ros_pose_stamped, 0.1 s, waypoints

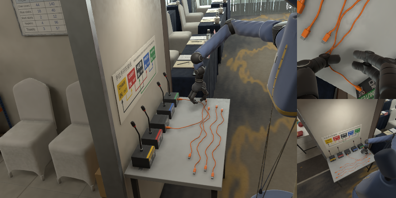R 595 -426 66, 5 -5 -100, 85 53 2, 28, tips 0 -26 159, 15 25 160, -15 25 160. Base. Camera 531 1491 1085, 21 -87 -45, -98 -18 -10
pose: {position: {x: 0.5953, y: -0.4261, z: 0.0663}, orientation: {x: 0.486, y: 0.873, z: -0.009, w: 0.035}}
gripper: {position: 0.0283}
thumb: {thumb_x: 0.0000, thumb_y: -0.0263, thumb_z: 0.1588}
index: {index_x: 0.0152, index_y: 0.0245, index_z: 0.1602}
middle: {middle_x: -0.0152, middle_y: 0.0246, middle_z: 0.1600}
base: {forward: 0.0000, left: 0.0000, turn_left: 0.000}

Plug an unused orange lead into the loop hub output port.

pose: {position: {x: 0.5709, y: -0.4716, z: 0.0675}, orientation: {x: 0.537, y: 0.843, z: -0.015, w: 0.033}}
thumb: {thumb_x: 0.0000, thumb_y: -0.0262, thumb_z: 0.1588}
index: {index_x: 0.0152, index_y: 0.0246, index_z: 0.1601}
middle: {middle_x: -0.0152, middle_y: 0.0247, middle_z: 0.1599}
base: {forward: 0.0000, left: 0.0006, turn_left: 0.000}
